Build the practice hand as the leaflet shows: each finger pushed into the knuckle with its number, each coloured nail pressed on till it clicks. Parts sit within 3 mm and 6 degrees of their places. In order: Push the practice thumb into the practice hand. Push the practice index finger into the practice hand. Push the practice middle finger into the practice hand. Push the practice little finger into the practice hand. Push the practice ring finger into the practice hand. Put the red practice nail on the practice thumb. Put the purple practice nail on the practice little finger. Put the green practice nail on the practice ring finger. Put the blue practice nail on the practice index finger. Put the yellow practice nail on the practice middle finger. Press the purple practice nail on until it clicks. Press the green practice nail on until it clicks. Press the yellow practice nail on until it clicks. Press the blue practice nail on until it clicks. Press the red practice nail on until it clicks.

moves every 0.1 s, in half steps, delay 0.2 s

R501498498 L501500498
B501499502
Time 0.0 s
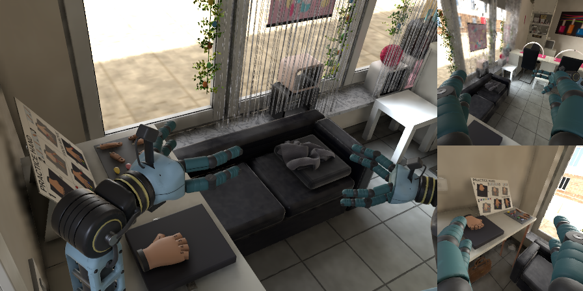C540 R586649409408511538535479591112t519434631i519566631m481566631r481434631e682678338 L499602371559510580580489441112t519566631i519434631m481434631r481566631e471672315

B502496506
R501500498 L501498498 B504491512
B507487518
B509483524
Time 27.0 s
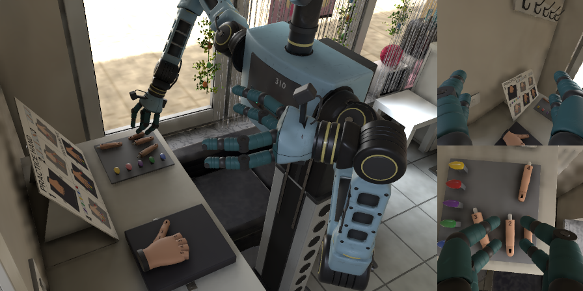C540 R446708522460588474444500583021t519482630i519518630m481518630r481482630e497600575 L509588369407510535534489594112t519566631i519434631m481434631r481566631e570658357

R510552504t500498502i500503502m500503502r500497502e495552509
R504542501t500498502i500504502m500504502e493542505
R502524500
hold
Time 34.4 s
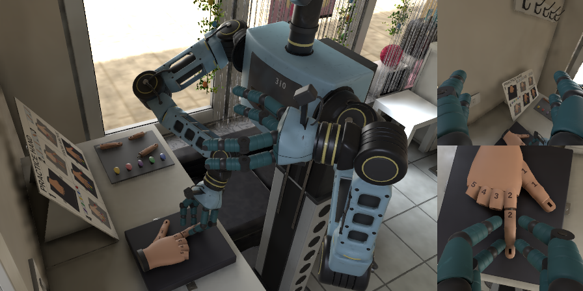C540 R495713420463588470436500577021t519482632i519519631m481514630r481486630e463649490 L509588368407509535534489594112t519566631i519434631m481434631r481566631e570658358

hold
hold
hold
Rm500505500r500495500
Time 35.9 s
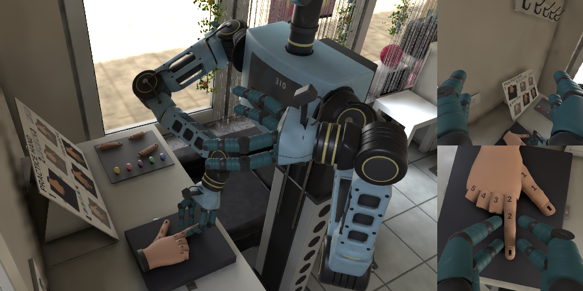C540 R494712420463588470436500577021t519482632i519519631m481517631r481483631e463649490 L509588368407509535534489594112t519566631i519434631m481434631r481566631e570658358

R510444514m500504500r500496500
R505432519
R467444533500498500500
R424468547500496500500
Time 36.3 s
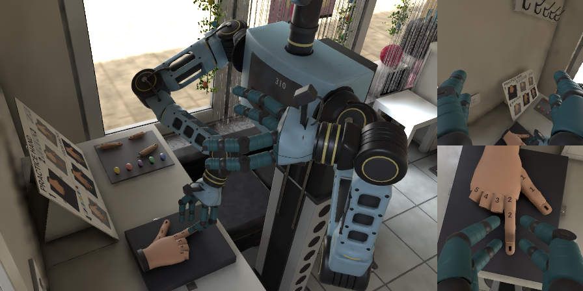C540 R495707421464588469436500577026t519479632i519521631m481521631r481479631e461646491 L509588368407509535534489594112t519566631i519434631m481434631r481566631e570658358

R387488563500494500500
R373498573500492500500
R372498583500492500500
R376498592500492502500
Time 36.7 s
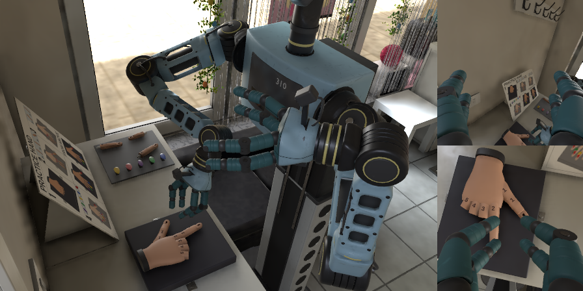C540 R483701428464588468434501575026t519479632i519522631m481522631r481479631e455639508 L509588368407509535534489594112t519566631i519434631m481434631r481566631e570658358

R387498604500492502500
R399498616500492502500
R417498629500490500500
R436498640502490500500
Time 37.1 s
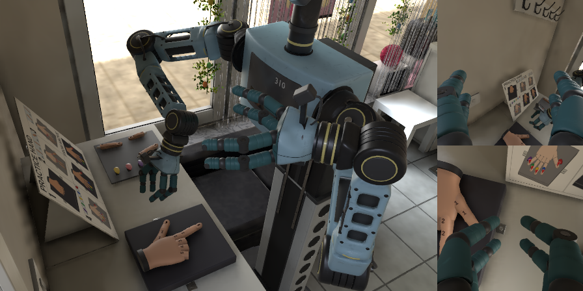C540 R462701444466588467431500572027t519479632i519522631m481522631r481479631e456632535 L509588369407509535534489594112t519566631i519434631m481434631r481566631e570658358

R457500647502492500500
R473500652500492502500
R488500654500492500500
R500500654500492500500
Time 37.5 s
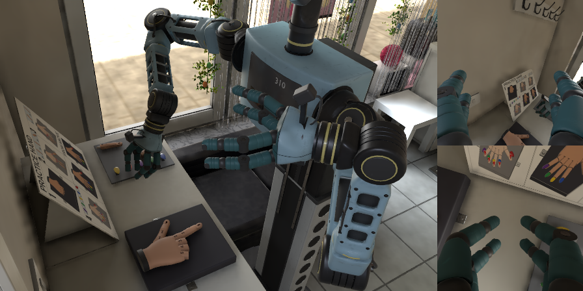C540 R451701467468588465426500568027t519479632i519522631m481522631r481479631e471625561 L509588369407509535534489594112t519566631i519434631m481434631r481566631e570658358

R513500654502494500500e656456591
R517500650502494500500e654450566
R519504637500494502500
R518514616500494500500
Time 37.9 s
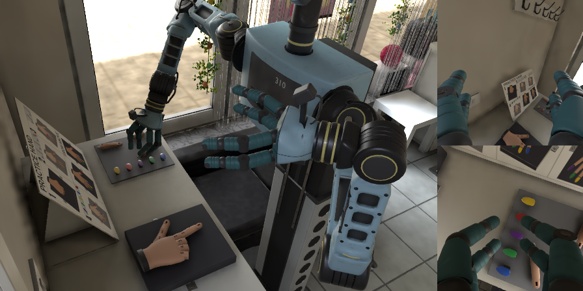C540 R451701493470588463423500564027t519479632i519522631m481522631r481479631e497617577 L509588369407509535534489594112t519566631i519434631m481434631r481566631e570658358

R512526577
R506534539
R502528514502500500500
R501516504
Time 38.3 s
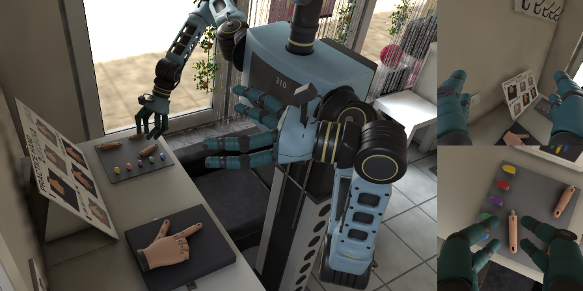C540 R454704510471588462421501562027t519479632i519522631m481522631r481479631e508611580 L509588369407509535534489594112t519566631i519434631m481434631r481566631e570658358

hold
R504500501
hold
hold
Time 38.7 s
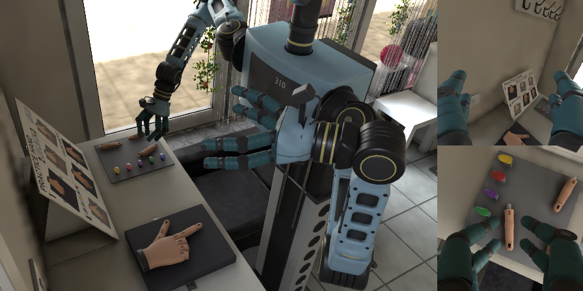C540 R454707511471588462421500562027t519479632i519522631m481522631r481479631e507611580 L509588369407510535534489594112t519566631i519434631m481434631r481566631e570658358

hold
hold
R502500498
hold
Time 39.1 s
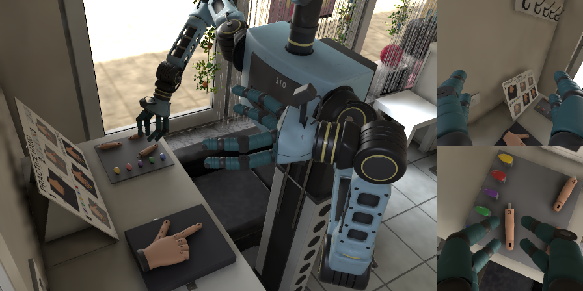C540 R454707511470588463421500562027t519479632i519522631m481522631r481479631e507611580 L509588369407510535534489594112t519566631i519434631m481434631r481566631e570658358

R502498498
hold
hold
hold
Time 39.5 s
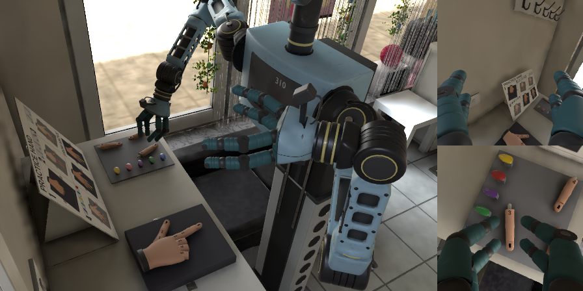C540 R454707511470588463421500562027t519479632i519522631m481522631r481479631e507612580 L509588369407510535534489594112t519566631i519434631m481434631r481566631e570658358

R502512500
R504528501
R504544501
R504554501
R504548501
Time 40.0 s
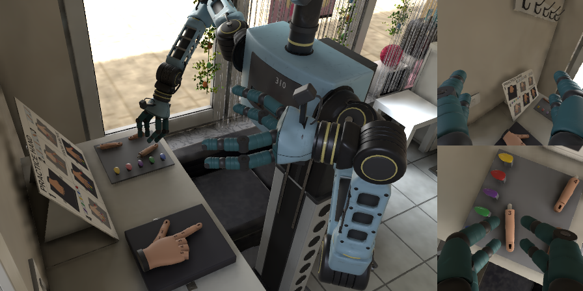C540 R454710511470588462421500562027t519479632i519522631m481522631r481479631e504613580 L509588369407510535534489594112t519566631i519434631m481434631r481566631e570658358

R502538500
hold
hold
R504502501
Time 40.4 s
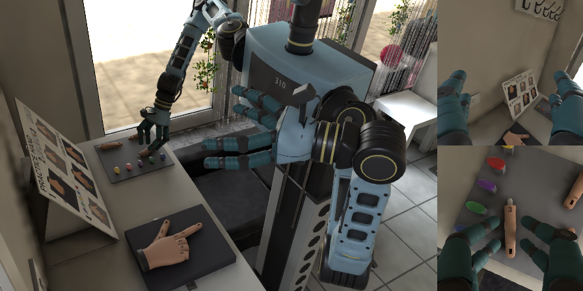C540 R454718511470588462421500562027t519479632i519522631m481522631r481479631e500617579 L509588369407510535534489594112t519566631i519434631m481434631r481566631e570658358

hold
hold
hold
Rm500495500r500505500
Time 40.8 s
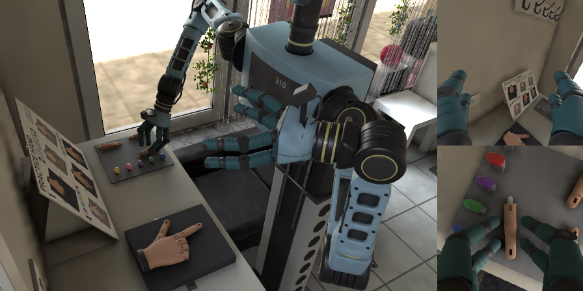C540 R454718511470588463421500562027t519479632i519522631m481522631r481479631e500617579 L509588369407510535534489594112t519566631i519434631m481434631r481566631e570658358

Rm500493499r500508499
Rm500492499
Rm500492498r500508498
Rm500492498r500508498
Rm500492498r500509497
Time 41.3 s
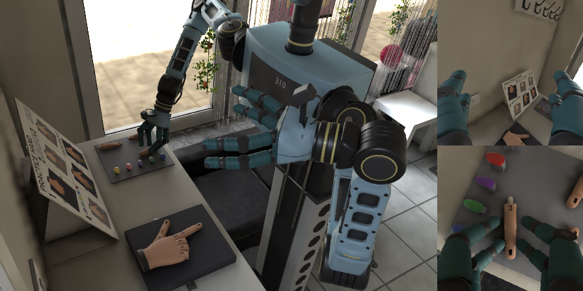C540 R454718511470588463421500562027t519479632i519522631m481515630r481486631e500617579 L509588369407510535534489594112t519566631i519434631m481434631r481566631e570658358

Rm500492497
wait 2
R502488500m500492497
R502474500
R502454500
R502442500e535474507
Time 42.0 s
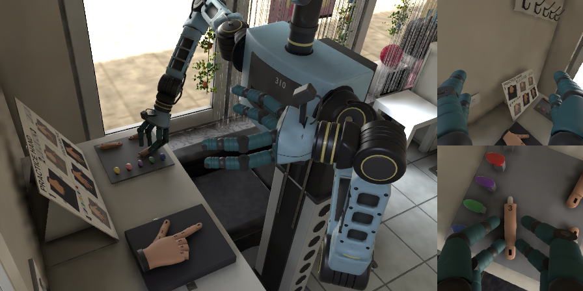C540 R454717511470588463421500562027t519479632i519522631m481514630r481486631e501616579 L509588369407510535534489594112t519566631i519434631m481434631r481566631e570658358

R502442500
R502450500
R502468500
hold
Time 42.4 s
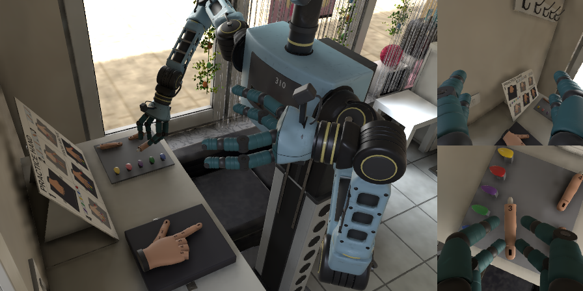C540 R454708511470588463421500562027t519479632i519522631m481514630r481486631e507612580 L509588369407510535534489594112t519566631i519434631m481434631r481566631e570658358

hold
hold
hold
hold
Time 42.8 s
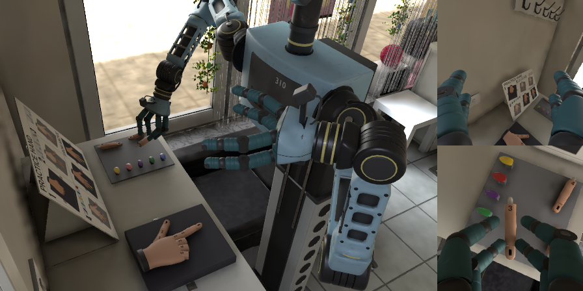C540 R454706511470588463421500562027t519479632i519522631m481514630r481486631e508611580 L509588369407510535534489594112t519566631i519434631m481434631r481566631e570658358

hold
hold
R504500503
hold
hold
R502498500
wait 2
